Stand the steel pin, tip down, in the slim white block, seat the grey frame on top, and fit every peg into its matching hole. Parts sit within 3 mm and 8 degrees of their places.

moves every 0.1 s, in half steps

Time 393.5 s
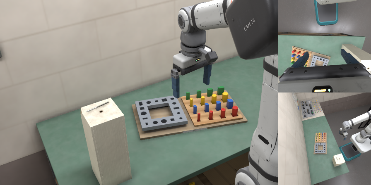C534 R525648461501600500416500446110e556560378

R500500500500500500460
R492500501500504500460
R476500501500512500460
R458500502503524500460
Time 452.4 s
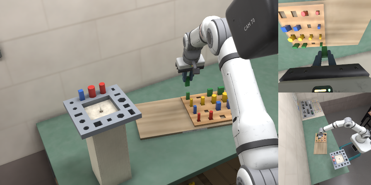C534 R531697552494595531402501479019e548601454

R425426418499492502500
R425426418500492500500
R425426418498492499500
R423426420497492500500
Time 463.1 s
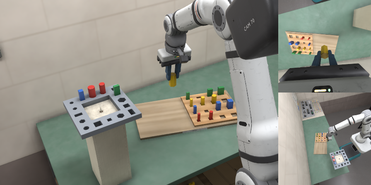C534 R511665506494598517406501466023e544571418

R410434427499494502500
R410432427499492502500
R410432427497492500500
R410434427498494499500
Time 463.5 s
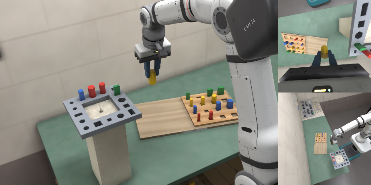C534 R492650490494599516408500461023e541566405

R407438427500494500500
R405446423499492502500
R407462424499492502500
R426502442
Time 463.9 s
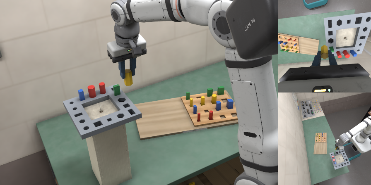C534 R473641474493598516410500456023e538564397

R451540462499498502500
R477550484499498502500
R494540495
R500522497
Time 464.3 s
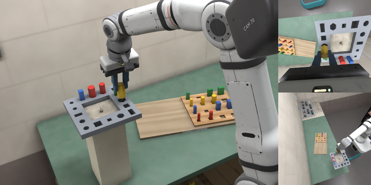C534 R469650470492598515410500456023e536565397

R500508500
hold
hold
R500506500
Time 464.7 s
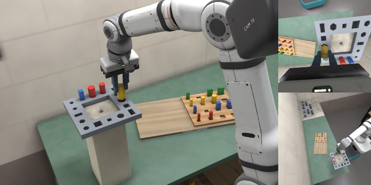C534 R469651470492598515410500456023e535565398

R499516502503498500500
R499520502
R500518500
R500516500
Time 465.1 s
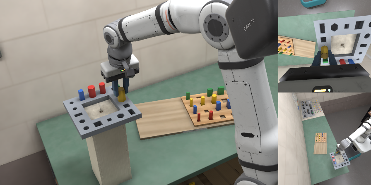C534 R468655470492598517411500455023e535565398

R500514500
hold
hold
hold
R502500501500500500510
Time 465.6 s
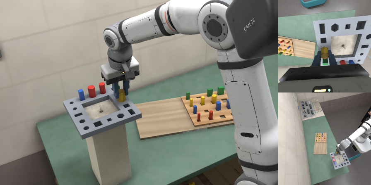C534 R468657470492598517411500455023e534566399

R502500501500500500508
R500500500
hold
R500496500
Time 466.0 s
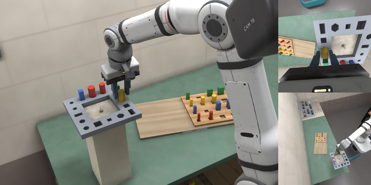C534 R468657471492598516411500455031e534566399

R500484500
R500468500
R501458498
R507456503
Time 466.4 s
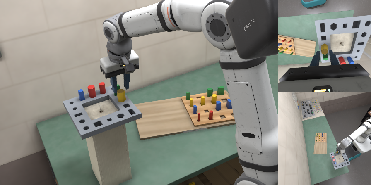C534 R469649471492598517411500455031e535565397

R528464523498498499500
R552478540
R574504558496496499500
R585530567494494498500
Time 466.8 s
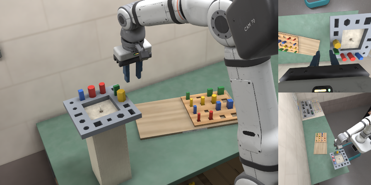C534 R481647480492599514412500453031e539565399

R585552567495492496500
R582568564495492496500
R579576559495494496500
R576580559498494496500
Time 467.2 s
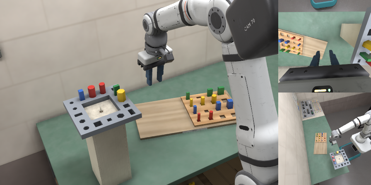C534 R498662494494599509415500448031e540568410

R574580558498494496500
R574580555495494496500
R575580556495494496500
R574582558497494497500
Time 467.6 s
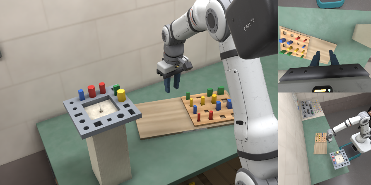C534 R515680507496600506417500444031e541575424

R575580556497492497500
R575580556495492496500
R574580558495494496500
R573582556498494496500
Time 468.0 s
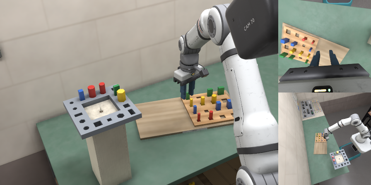C534 R531698520498600502421499439031e546586441

R570582554498494496500
R563584549497494497500
R545584534
R525578517500498497500
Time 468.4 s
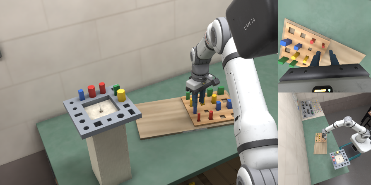C534 R542716529499600499423499437031e551600454

R508560506
R500542503
R500520500
hold
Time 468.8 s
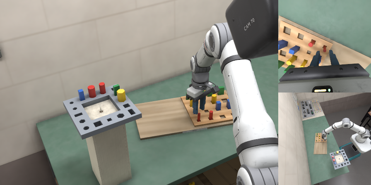C534 R543724529500600500423500436031e550606458

hold
R500514497
R501528496502500501500
R501532496
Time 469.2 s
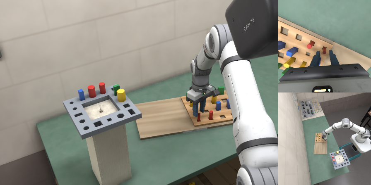C534 R543728529500600500423500436031e550607459

R501528498
R500518500
hold
hold
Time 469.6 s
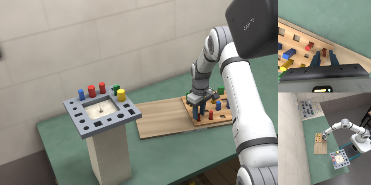C534 R543731529499600500423500436031e550609460

hold
R500500500500500500475
hold
hold
hold
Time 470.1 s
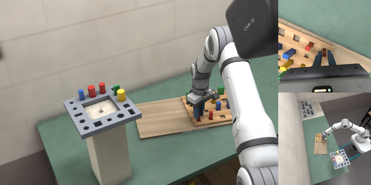C534 R543731529499600500423500436014e550609460

hold
hold
R501496498
R501480498
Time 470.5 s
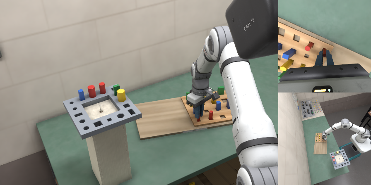C534 R543731529499600500423500436010e550609460

R500460500
R497440497
R488426493
R465414482500502500500
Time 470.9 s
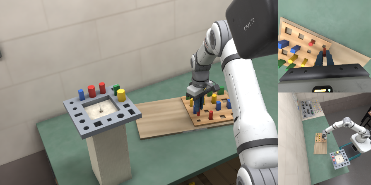C534 R542719528499600501423500436010e550602455

R443406472498504499500
R425406465498504499500
R418410462500506500500
R415412459499506502500
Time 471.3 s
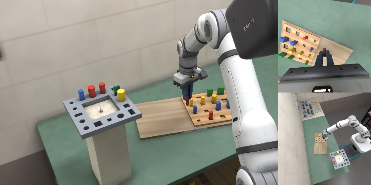C534 R527699521500600501421501439010e544589444

R415412459499504502500
R415412459499504502500
R415412459499506502500
R415412459500506500500
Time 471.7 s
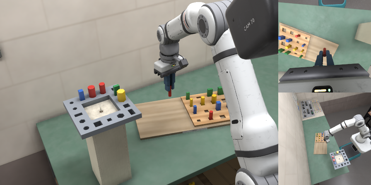C534 R509679512500600501418500442010e538581432

R415412459498504499500
R415412459497504500500
R415412459499506502500
R415412459499506502500
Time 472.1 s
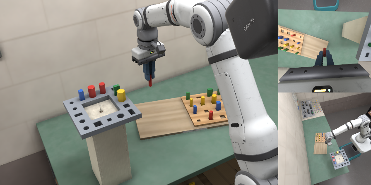C534 R490660503500600500416500445010e532576423

R413414458500504500500
R407424456500504500500
R401436453499506502500
R394456450499506502500
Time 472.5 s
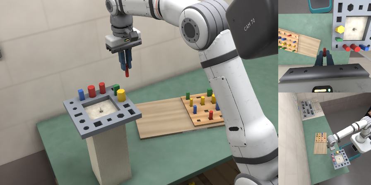C534 R470643493500600500414500449010e526576418

R388474448500506500500
R385488445500504500500
R383496444499504502500
R385500445499506502500
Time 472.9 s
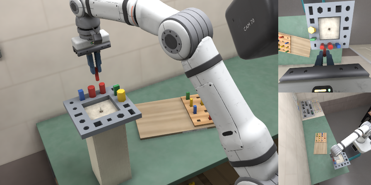C534 R446640480500600500412501452010e513581417

R391506447
R415528459500504500500
R445548473
R473550489
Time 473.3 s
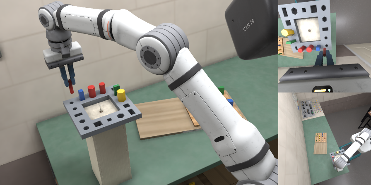C534 R427645471501600500411501455010e502588416

R493540497
R501522498
hold
hold
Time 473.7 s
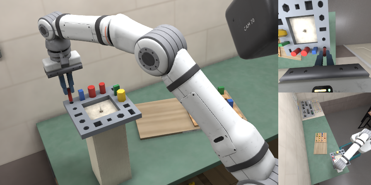C534 R426651471500600500411501455010e501589416

hold
R500508500
R500516500502500501500
R500518500
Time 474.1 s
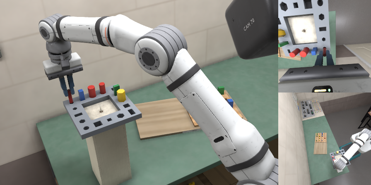C534 R426653471500600501411500455010e501588416

R501516498
R500520500
R499518502
R500508500
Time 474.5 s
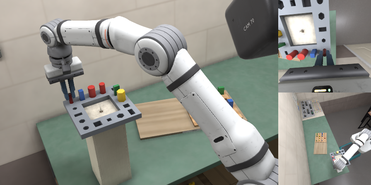C534 R426656470500600501411500455010e501589416

hold
hold
R500502500500500500513
hold
hold
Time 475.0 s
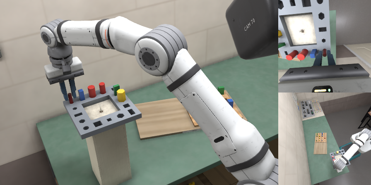C534 R426657470500600501411500455021e501588416

hold
R501490498
R501474498
R505458504
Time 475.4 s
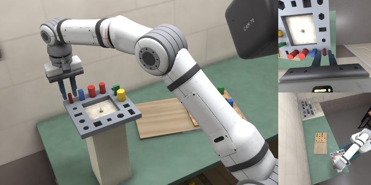C534 R426654470500600501411500455023e501588416

R515448510501502498500
R539456529
R569478551502504501500
R592494567503506503500
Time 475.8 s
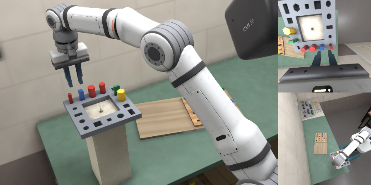C534 R434646477500600502410501457023e506585417

R603498573504506501500
R603500576503506500500
R605502577503508500500
R605512577504508501500
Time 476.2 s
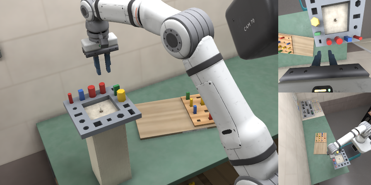C534 R456646494499600504408501461023e518581421

R603524576504506501500
R598540572504506501500
R593558570506508499500
R589570565506508499500
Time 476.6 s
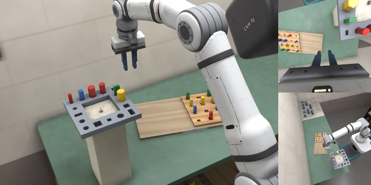C534 R477655510498600507406501466023e526581427

R585576561504506501500
R583578562504506501500
R583578562504508501500
R585578561504508501500
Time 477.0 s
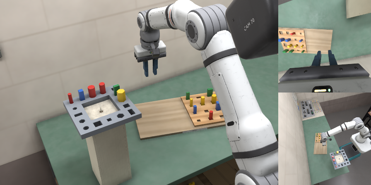C534 R496672524498599510404501471023e532586436

R585578561504506501500
R582578561506506499500
R582578561506508499500
R585578561504508501500
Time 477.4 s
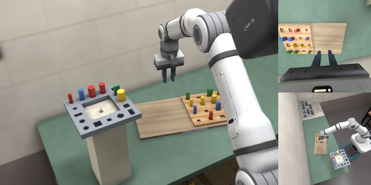C534 R513689537498599513403501476023e538594447

R585578561504506501500
R582580561504506501500
R580580560504508501500
R569580551504506501500
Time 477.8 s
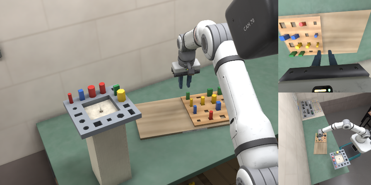C534 R531707551497599515402500481023e546608459

R548580536504504501500
R525572520
R509554508
R502532501
